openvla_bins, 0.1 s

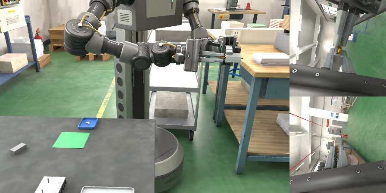R 264 -136 871, 97 10 -24, -9 99 4, 7. L 298 -140 880, -26 39 -88, 0 91 41, 19. Camera 468, 0 -91 -41

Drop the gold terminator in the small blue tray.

128 128 128 89 123 138 1 128 128 128 128 128 128 0
